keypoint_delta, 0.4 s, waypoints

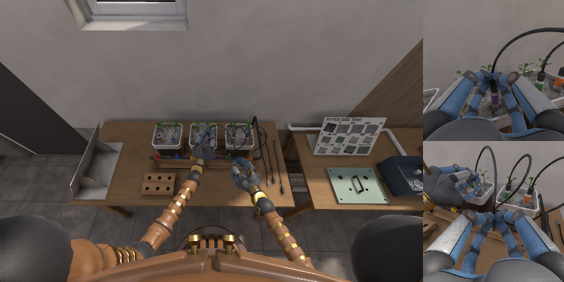R 139 879 424, -34 26 90, 73 68 7, 6, tips 0 -10 177, 14 2 177, 4 15 175, -12 -3 174. L -13 852 598, 26 -6 96, 71 -66 -24, 11, tips 0 9 180, 12 -4 179, 3 -22 178, -17 4 176. Base. Head 0 57. Camera 1116, 0 84 54, 100 0 0

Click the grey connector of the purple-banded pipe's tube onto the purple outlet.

R500500500504504500496496499t500524482i464498472m496469477r530503477 L501519498492507503507493498t500480487i474504483m498524487r518496489 B500500500
